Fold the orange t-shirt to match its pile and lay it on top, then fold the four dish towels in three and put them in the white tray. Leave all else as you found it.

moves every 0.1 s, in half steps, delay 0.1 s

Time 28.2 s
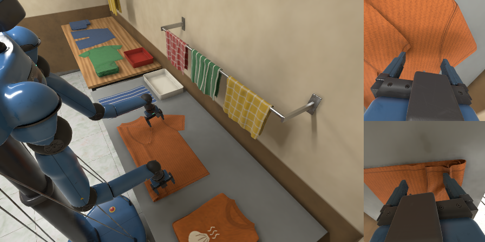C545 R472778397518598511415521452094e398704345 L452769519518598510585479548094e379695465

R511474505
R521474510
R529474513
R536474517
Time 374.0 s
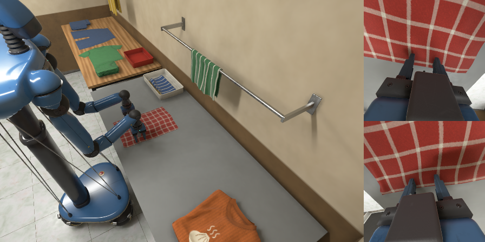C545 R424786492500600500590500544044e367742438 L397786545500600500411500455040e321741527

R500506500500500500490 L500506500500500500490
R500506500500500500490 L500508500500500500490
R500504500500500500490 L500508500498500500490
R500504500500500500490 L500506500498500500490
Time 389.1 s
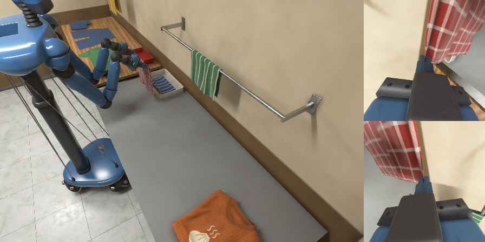C545 R437697591574553542547415526003e364733536 L407697643573554541453584474003e322733610

R509500531 L509498531
R509500531 L509496531
R511500529 L511496529
R513498529500500500500 L511496529
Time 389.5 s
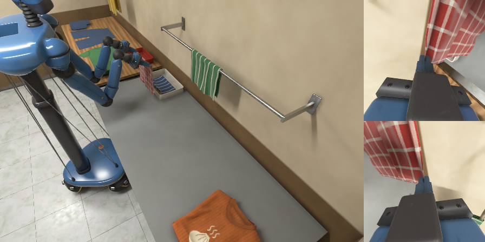C545 R439697598574554542547416526003e365731539 L409697650573554541453584474003e324732613

R513500529498500502500 L513498529500500502500
R513502529 L515498531
R515502529 L517498529
R517504529 L517498529498500500500
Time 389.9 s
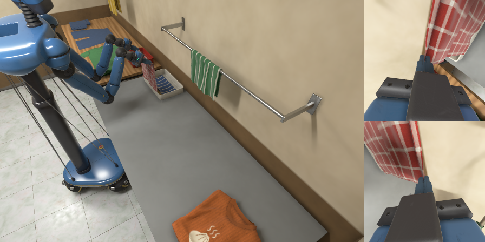C545 R442698604573555541548416526003e368729543 L412697657573555541452584474003e327730617

R519504526500500500500 L519500526
R518506522498500502500 L516504525500500502500
R516508521 L514504521
R513508515 L514506517
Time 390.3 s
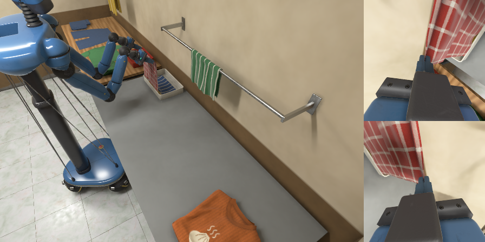C545 R446699610572556541549417527003e370726546 L416697663572556541451583473003e329728620

R509510511 L511510511
R507512509 L509510507
R507514505 L507514507
R506516503 L505518506
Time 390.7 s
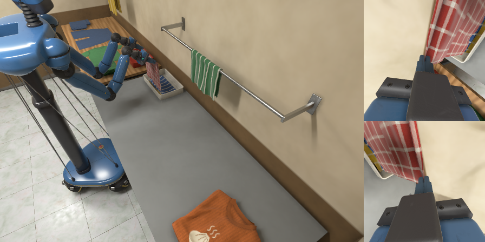C545 R448702613572556540549417527003e370726546 L419700665572556541451583473003e329728620

R504518504 L504518504
R502518504 L502518502
R502516502 L500514502
L500508502
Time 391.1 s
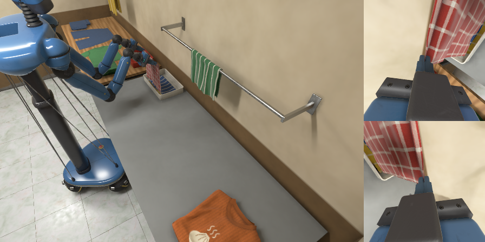C545 R449706614572556541549417527003e369727545 L420704666572556541451583473003e327729620

L500502500
hold
hold
hold
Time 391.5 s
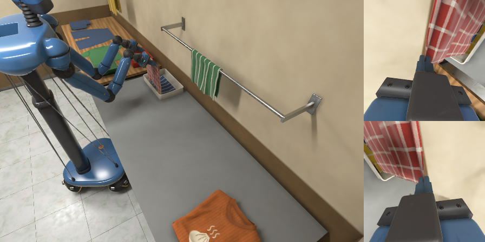C545 R450707614572556541549417527003e369727545 L420704666572556541451583473003e327729620

hold
hold
hold
hold
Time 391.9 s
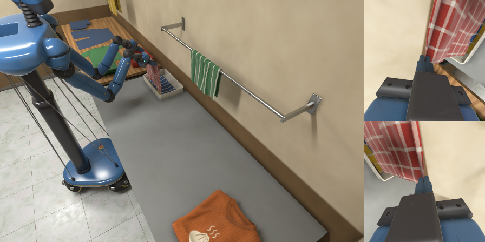C545 R450707614572556541549417527003e369727545 L420704666572556541451583473003e327729620

hold
hold
hold
hold
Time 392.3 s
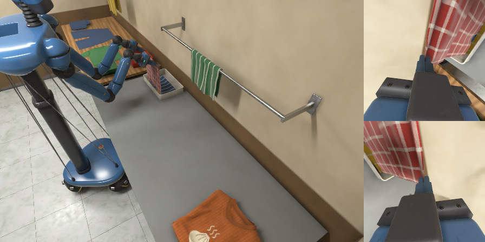C545 R450707614572556541549417527003e369727545 L420704666572556541451583473003e327729620

R500506500 L500506500
R500514500 L500512500
R500518502 L500516502
R502518502 L502516502498500500500
